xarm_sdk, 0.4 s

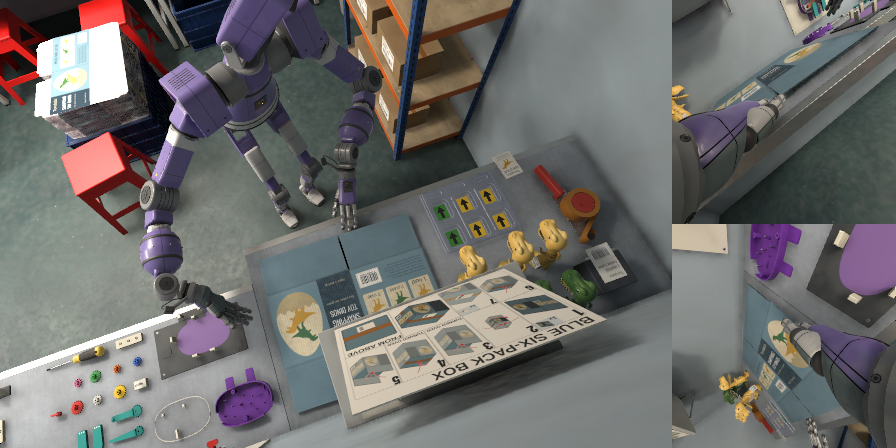R 548 -473 982, 58 80 14, 42 -15 -90, 29, tips 56 104 75, 27 143 97, 4 153 102, -18 145 97. L 464 -1 780, 10 -18 -98, -79 58 -19, 28, tips 56 -104 74, 27 -143 97, 4 -151 104, -17 -145 97. Base. Camera 914 -305 2097, -30 17 -94, 66 75 -8
right.set_servo_cartesian([548.5, -472.9, 981.8, -81.1, -25.0, -39.9])
right.set_gripper_position(261)
right.move_thumb(55.6, 103.6, 74.5)
right.move_index(26.9, 143.0, 96.7)
right.move_middle(4.0, 153.0, 101.8)
right.move_ring(-17.7, 144.8, 97.0)
left.set_servo_cartesian([463.5, -1.4, 779.7, -169.2, -5.1, -127.0])
left.set_gripper_position(252)
left.move_thumb(55.6, -103.8, 74.1)
left.move_index(26.7, -143.2, 97.1)
left.move_middle(4.4, -151.3, 103.8)
left.move_ring(-17.5, -144.9, 97.2)
base.move(0.0, 0.0, 0.0)

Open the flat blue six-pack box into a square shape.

right.set_gripper_position(265)
right.move_thumb(55.2, 103.2, 75.2)
right.move_ring(-17.2, 144.2, 97.8)
left.set_servo_cartesian([493.8, -18.1, 780.7, -169.0, -5.1, -127.0])
left.set_gripper_position(260)
left.move_thumb(56.1, -103.6, 74.1)
left.move_index(26.6, -143.3, 97.0)
left.move_middle(4.4, -153.8, 100.9)
left.move_ring(-17.4, -145.0, 97.1)
